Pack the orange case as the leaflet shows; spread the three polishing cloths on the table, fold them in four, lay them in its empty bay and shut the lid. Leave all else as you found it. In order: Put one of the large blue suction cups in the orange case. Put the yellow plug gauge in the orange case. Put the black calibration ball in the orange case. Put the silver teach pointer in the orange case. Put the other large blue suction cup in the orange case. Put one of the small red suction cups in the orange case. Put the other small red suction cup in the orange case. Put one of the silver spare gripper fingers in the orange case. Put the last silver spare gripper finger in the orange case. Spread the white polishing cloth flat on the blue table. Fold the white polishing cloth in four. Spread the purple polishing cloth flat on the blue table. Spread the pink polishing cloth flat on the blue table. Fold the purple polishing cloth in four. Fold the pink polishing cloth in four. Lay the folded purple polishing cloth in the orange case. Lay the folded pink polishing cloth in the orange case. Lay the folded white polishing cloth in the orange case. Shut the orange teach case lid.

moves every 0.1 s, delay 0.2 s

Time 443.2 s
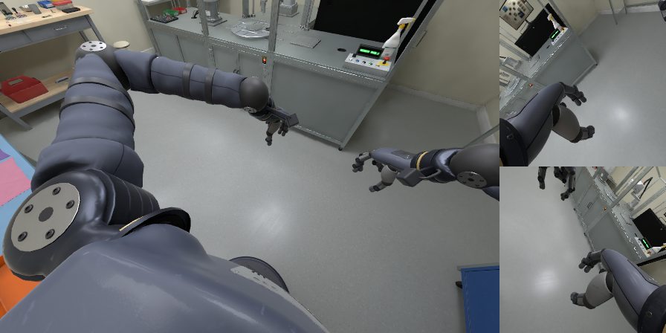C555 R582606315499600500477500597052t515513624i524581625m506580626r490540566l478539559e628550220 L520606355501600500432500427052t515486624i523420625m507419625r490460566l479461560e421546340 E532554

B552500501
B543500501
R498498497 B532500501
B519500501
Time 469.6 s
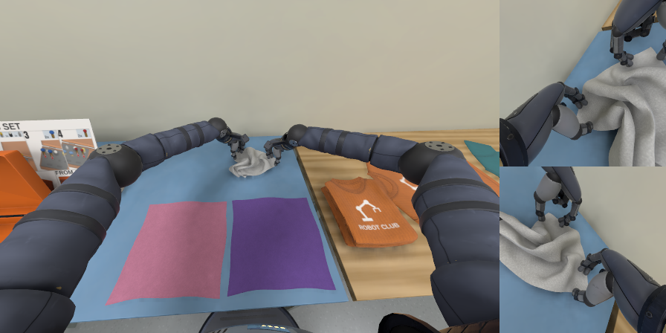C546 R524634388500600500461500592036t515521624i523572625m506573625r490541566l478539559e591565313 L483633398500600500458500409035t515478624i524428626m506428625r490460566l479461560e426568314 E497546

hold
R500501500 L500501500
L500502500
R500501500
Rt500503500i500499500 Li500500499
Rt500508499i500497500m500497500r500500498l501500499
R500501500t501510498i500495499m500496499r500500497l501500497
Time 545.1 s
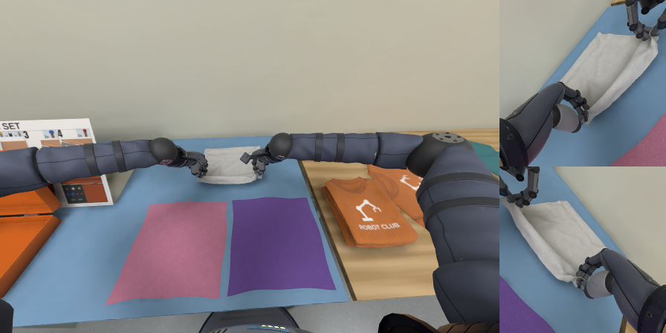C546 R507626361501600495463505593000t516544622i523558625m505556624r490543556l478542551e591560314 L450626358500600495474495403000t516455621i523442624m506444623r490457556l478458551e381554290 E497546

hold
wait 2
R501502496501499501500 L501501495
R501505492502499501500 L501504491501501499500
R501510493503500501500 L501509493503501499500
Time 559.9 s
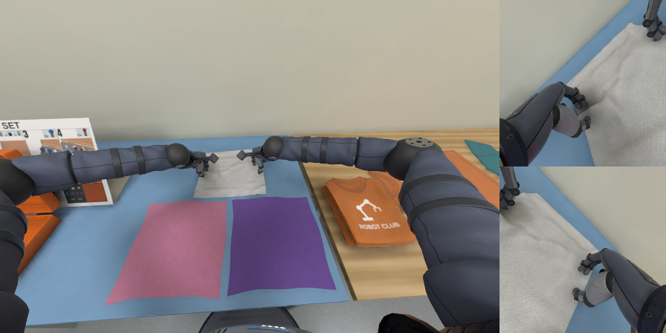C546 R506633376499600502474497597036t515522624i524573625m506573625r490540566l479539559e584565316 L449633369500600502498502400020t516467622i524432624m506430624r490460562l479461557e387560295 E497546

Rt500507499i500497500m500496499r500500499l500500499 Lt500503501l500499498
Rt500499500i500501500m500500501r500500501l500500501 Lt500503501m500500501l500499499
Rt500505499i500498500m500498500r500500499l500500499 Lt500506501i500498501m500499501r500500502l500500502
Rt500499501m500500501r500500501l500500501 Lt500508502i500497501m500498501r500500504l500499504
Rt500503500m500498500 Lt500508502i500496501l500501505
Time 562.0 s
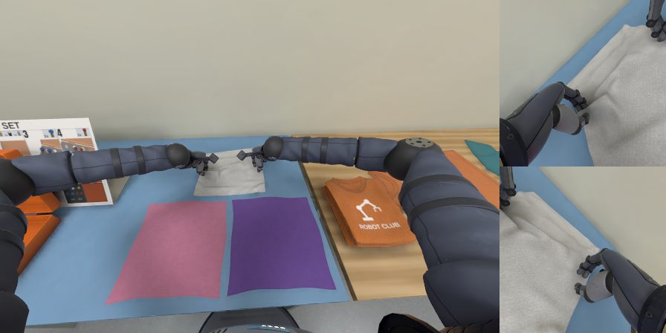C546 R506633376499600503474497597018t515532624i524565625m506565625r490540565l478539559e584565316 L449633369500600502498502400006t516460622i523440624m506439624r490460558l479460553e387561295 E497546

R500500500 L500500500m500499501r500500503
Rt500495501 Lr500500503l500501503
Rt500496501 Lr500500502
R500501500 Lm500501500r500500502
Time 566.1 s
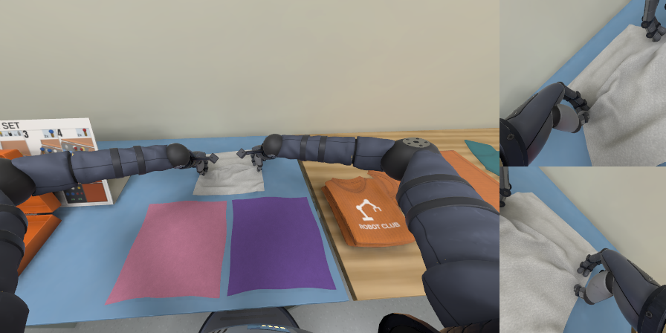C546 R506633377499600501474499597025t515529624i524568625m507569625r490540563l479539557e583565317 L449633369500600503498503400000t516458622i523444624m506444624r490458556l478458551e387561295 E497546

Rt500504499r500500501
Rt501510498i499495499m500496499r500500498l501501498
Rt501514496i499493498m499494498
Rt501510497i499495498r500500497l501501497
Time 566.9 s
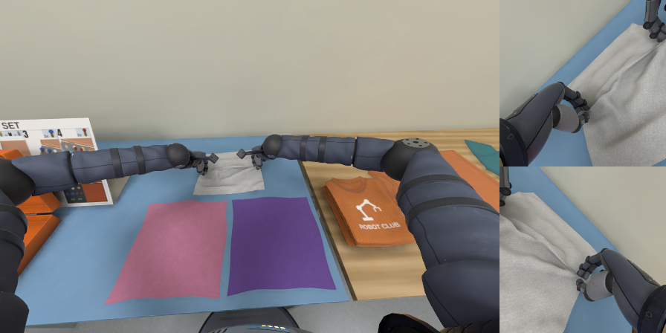C546 R506633377499600501474499597005t516541621i523560623m506561623r490541562l479540556e583566317 L449633369500600503498503400000t516458622i523444624m506444624r490458556l478458551e387561295 E497546

Rr500501498l500501499
Rt500496501i501502501r500501500l500500501
Rt500496501m500501501r500500502
Rt500499501i500500501m500500501r500500503l500499502
Rt500504499i500498499m500497499r500500501
Rt501509497i499495499m500495498r500501498l500501499
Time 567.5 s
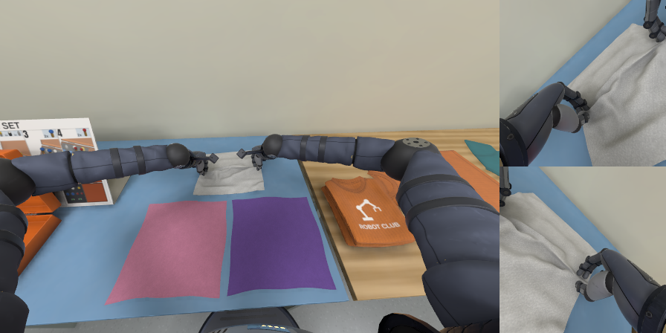C546 R506633377499600501474499597010t515537623i523561624m506563624r490541560l478540555e583565317 L449633369500600503498503400000t516458622i523444624m506444624r490458556l478458551e387561295 E497546

Rt501509497m500495498l501501498
Rr500500497l501501498
Rr499501497l500501498
Rt500505499i500497500m500498500l500501498
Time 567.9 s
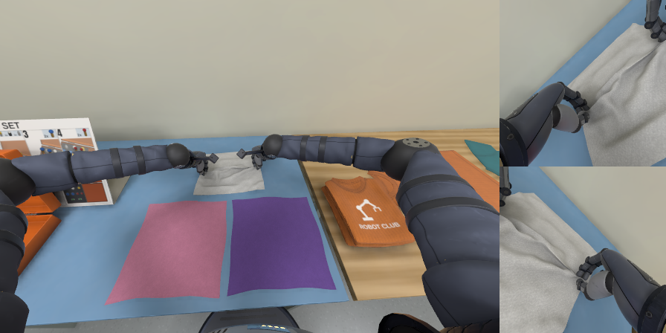C546 R506633377499600501474499597001t516542621i523558624m506559623r490542560l478541554e583566317 L449633369500600503498503400000t516458622i523444624m506444624r490458556l478458551e387561295 E497546

Rl500501498
Ri500497499m500497499r500501498
Rt501507498i500496499m500496499
hold
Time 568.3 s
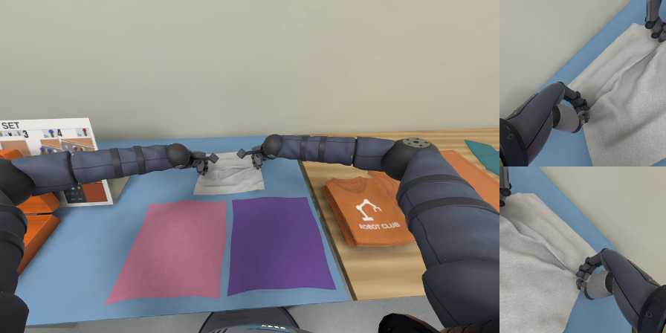C546 R506633377499600501474498597001t516542622i523557624m506558624r490542557l478542552e583565317 L449633369500600503498503400000t516458622i523444624m506444624r490458556l478458551e387561295 E497546

hold
R500500500m500496499 L500499500
R500498500t500508497i499495498 L500496500
R500494500m500496498 L500493501
R500490499m500496498 L500490500
R500486499 L500486500
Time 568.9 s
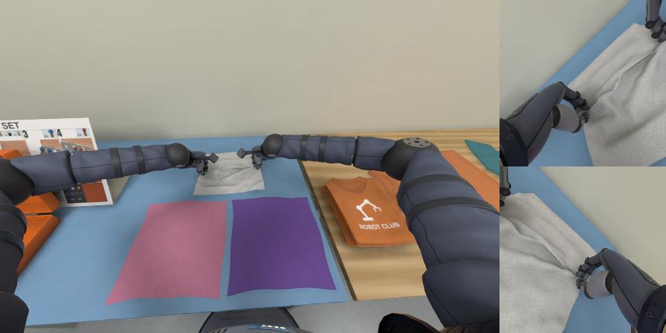C546 R506633377499600501474499597000t516542622i523557625m506557624r490543556l478542551e583565316 L449633368500600502498502400000t516458622i523444624m506444624r490458556l478458551e387560295 E497546

R500486500 L500486500
L500492500
hold
hold
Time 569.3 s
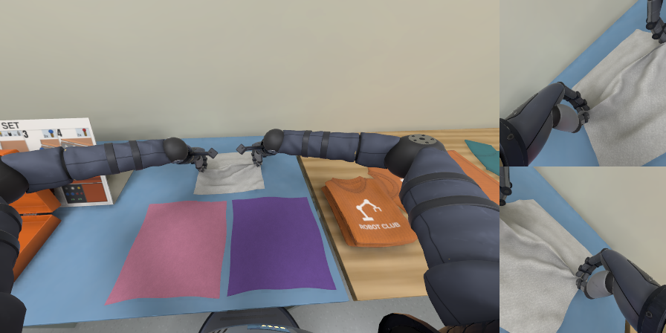C546 R506628377499600501474499597000t516542622i523557625m507557624r490543556l478542551e584563317 L449628369500600503498503400000t516458622i523444624m506444624r490458556l478458551e386558295 E497546

hold
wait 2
R499496501 L499496500
R499492502501499500500 L499492500500499500500
R498486504501498500500e499490501 L498486500501497500500
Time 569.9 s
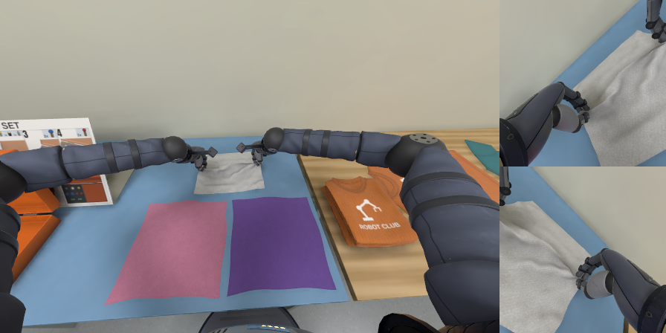C546 R506627377499600501474499597000t516542622i523557625m507557624r490543556l478542551e584563316 L449627368500600502498502400000t516458622i523444624m506444624r490458556l478458551e386558294 E497546

R497482506501497500500 L498481500501497500500
R496476508502496500500 L497476501501496501500
R495473509502496500500 L496473501502496501500e500486499
R495471510503497500500 L496471503502496501500e499485498
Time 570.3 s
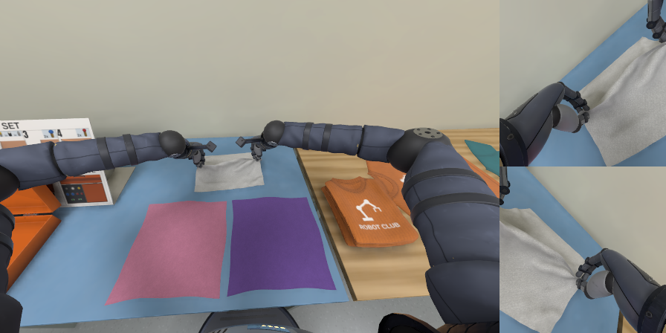C546 R505621379499600502471497596000t516542622i523557625m507557624r490543556l478542551e583560317 L448621369500600503501503400000t516458622i523444624m506444624r490458556l478458551e386556294 E497546

R495472511503497500500 L496472505502497501500e499487498
R496472512504498501500 L497473508503498501500e500490499
R496474512504499501500 L497474511504499501500e500491499
R497477512504500501500 L497477511504500501500e502490500
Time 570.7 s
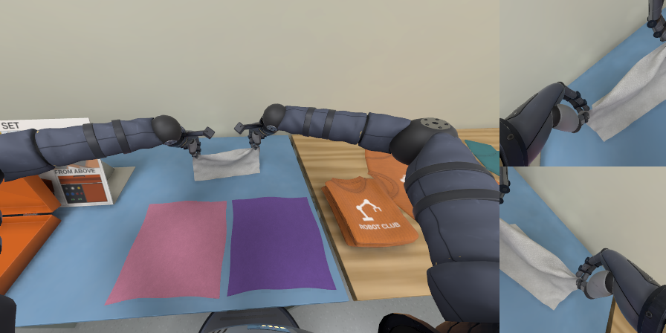C546 R503609384499600506466494594000t516542622i523557624m507557624r490543556l478542551e582555317 L446609370498600507506507400000t516458622i523444624m506444624r490458556l478458551e385550293 E497546

R497480510504500501500 L497481510504500501500
R498485508503500501500 L498486507
R499489505502500501500 L499489505502500500500
R500495502501500500500
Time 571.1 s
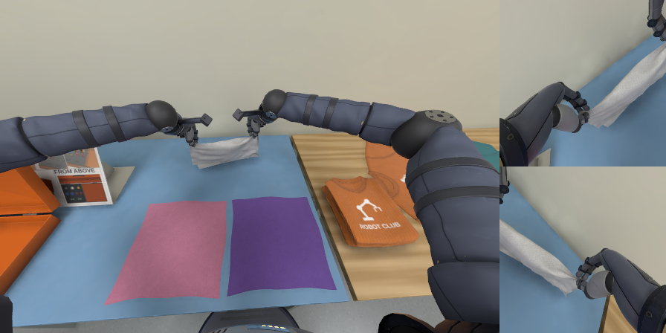C546 R501599389497599512466488593000t516542622i523557624m507557624r490543556l478542551e580551318 L445599375497599512507513401000t516458622i523444624m506444624r490458556l478458551e386546293 E497546

R500498501 L500499501
hold
L500500500
hold
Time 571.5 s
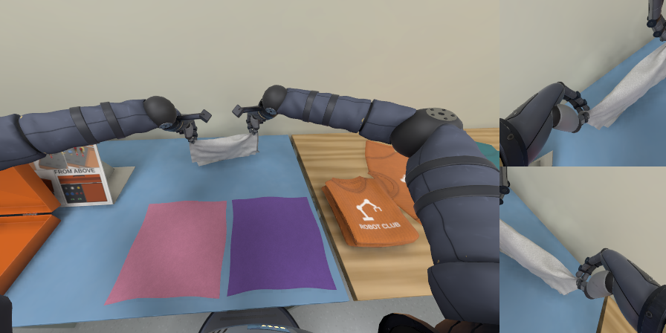C546 R501597390497599514466486593000t516542622i523557624m507557624r490543556l478542551e580550318 L445597376497599514507514401000t516458622i523444624m506444624r490458556l478458551e386545293 E497546

hold
hold
hold
hold
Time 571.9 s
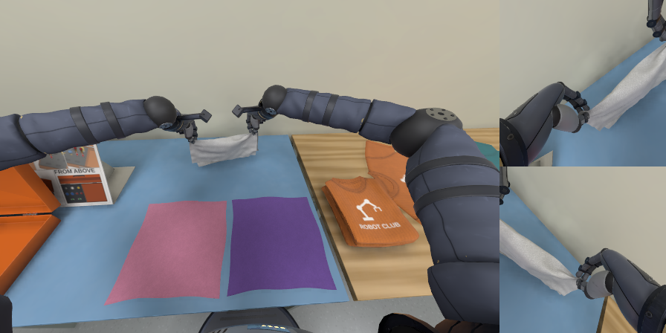C546 R501597390497599514466486593000t516542622i523557624m507557624r490543556l478542551e580550318 L445597376497599514507514401000t516458622i523444624m506444624r490458556l478458551e386545293 E497546

hold
hold
hold
hold
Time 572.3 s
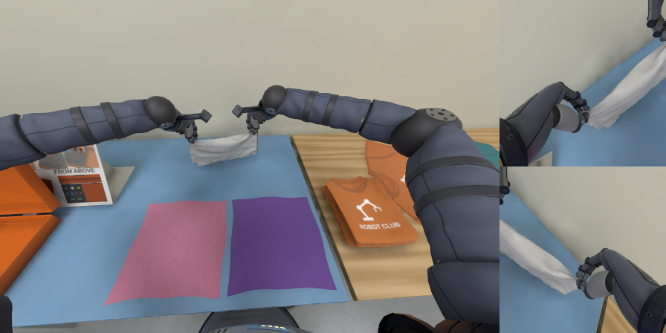C546 R501597390497599513466486593000t516542622i523557624m507557624r490543556l478542551e580550318 L445597376497599513507514401000t516458622i523444624m506444624r490458556l478458551e386545293 E497546

hold
R498500509502500501500 L498500509502500501500
R496501519504500502500e491501503 L495501518504500502500
R494505525507500502500 L494504524506500502500
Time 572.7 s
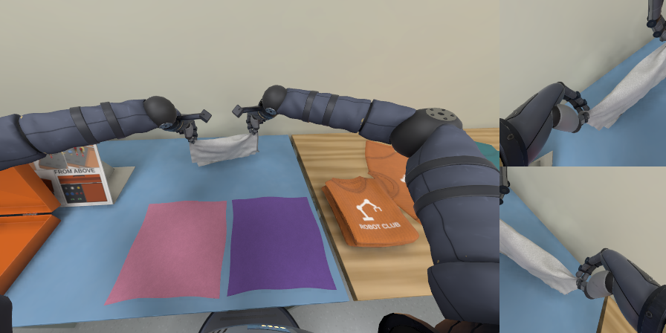C546 R501597390497599514466486593000t516542622i523557624m507557624r490543556l478542551e580550318 L445597376497599514507514401000t516458622i523444624m506444624r490458556l478458551e386545293 E497546

R494508523509500502500 L495509522508500502500
R499516502508500502500 L500516502509500502500
R505522479508500502500 L505523480508500502500
R509525467508500502500 L508524468508500501500
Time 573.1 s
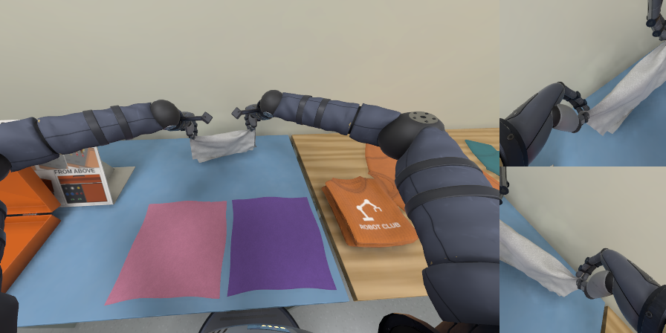C546 R499600400494597524467476591000t516542622i523557624m507557624r490543556l478542551e576552319 L442600385494597523506523403000t516458622i523444624m506444624r490458556l478458551e388548295 E497546

R509525466507500502500 L508523466507500502500e490515492
R508526469507500502500 L508526468507500502500e493515495
R507528471508500502500e511514494 L507529471508500502500e496519496
R507530472509500502500e518529488 L507530471509500502500e498523496
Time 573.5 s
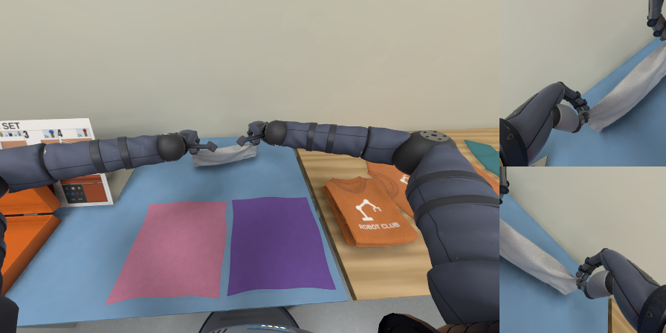C546 R502611388491594534468465588000t516542622i523557624m507557624r490543556l478542551e586561316 L445611373491594534505534406000t516458622i523444624m506444624r490458556l478458551e384555292 E497546

R507526473509499502500 L507527472509500502500e500524498
R507526473509500502500 L507525473509500502500e502523499
R506522476509500502500 L507522476509500502500e503521500
R505519479508500502500 L505518480508500502500
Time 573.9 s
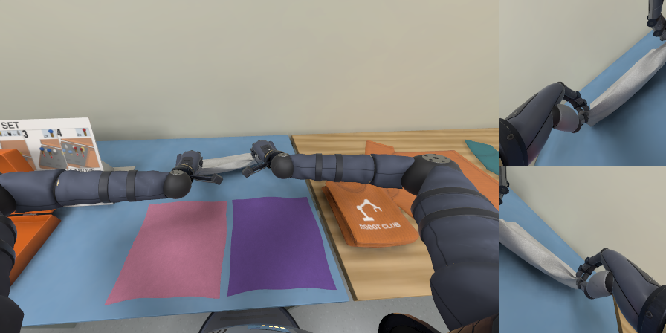C546 R505622376488588546468453582000t516543622i523557624m507557624r490543556l478542551e593572311 L448622362489588546504546412000t516458622i523444624m506444624r490458556l478458551e383563290 E497546

R504514484507500502500 L504514484507500502500
R503509489 L503509489
R502505493502500500500 L501505493
L500502497
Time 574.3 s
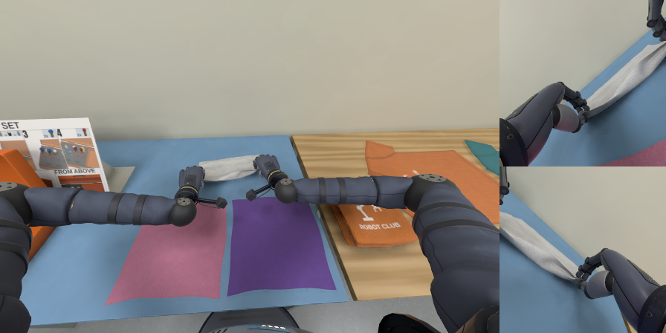C546 R507629368486582555470443577000t515543622i523557624m507557624r490543556l478542551e597582305 L450629354486582555503556417000t516458622i523444624m506444624r490458556l478458551e384572290 E497546

hold
hold
R500500500
hold
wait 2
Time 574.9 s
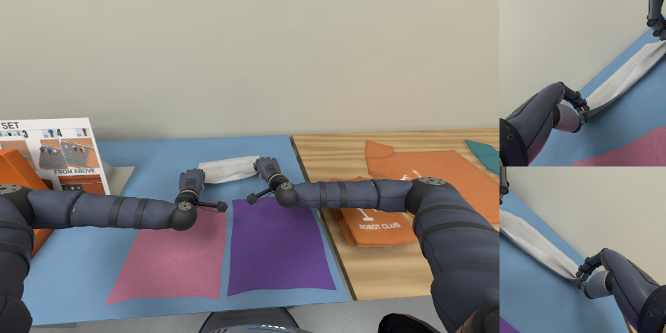C546 R507630367486582556470442576000t515543622i523557624m507557624r490543556l478542551e598583304 L450630353486582555503556417000t516458622i523444624m506444624r490458556l478458551e384573290 E497546

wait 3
R499500500499500500500t501506498i499496499m499497499r500500501 L500500501501500500500t500493498m500503499
Rt500501500i500499500m499500500r500500503l500500501 Lt500499500i500500499m500500499r500501502l501501502
R501499497t500487502i500509501m500509501r500496505l500499504 L501499497t499513502i501490501m500490501r500502507l501503504
R502498492t500489502i501506501m500506501r500498508l501496506 L502498492t499511502i501494501m500494501r500502509l501502507
R503495488498500500500t500481501i500513500m500512501l501498506 L503495488498500500500t499518501i501487501m500487501
R504492486496500499500t500494501i500503500m500503501r500500504 L504493486496500499500t500506501i500497501m500497501r500500504l500500503e498494500
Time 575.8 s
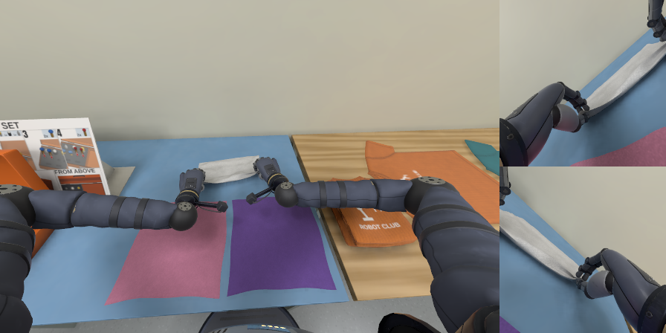C546 R507630366486582555470443577003t515541623i523558625m506559624r490542559l478542553e598583304 L451630352486582556503557418003t516460623i523442624m506442624r490459559l479460553e384573290 E497546

R503486486492500498500t500490500i500508500m500508500r500500502l500500502 L503486486492500498500t500510500i500491500m500492500l500500502e496487499
R503481488488500497500t500497500i500502500m500503500 L503480488488500497500t500503500i500498500m500498500e494480498
R502474494485500496500t500493500i500507500m500507500r500500501l500500501 L502475493485500497500t500507500i500493500m500493500
R500471500484500496500t500497500i500503500m500503500 L500472500484500497500t500502500i500498500m500498500
